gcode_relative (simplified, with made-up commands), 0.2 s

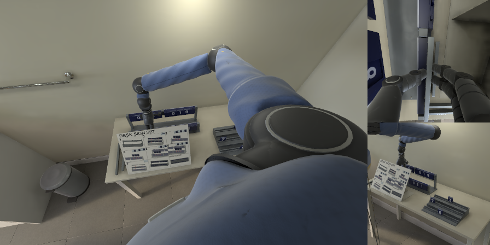R 710 -268 114, -5 4 -100, -85 53 6, 6, tips 0 -14 175, 15 14 178, -15 14 178. Base. Head -41 52. Camera 114 -57 954, 46 -40 -79, -65 -76 0

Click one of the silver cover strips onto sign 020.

G91 G1 X-0.3 Y0.3 Z-2.8 A0.0 B0.0 C0.0 S0.0
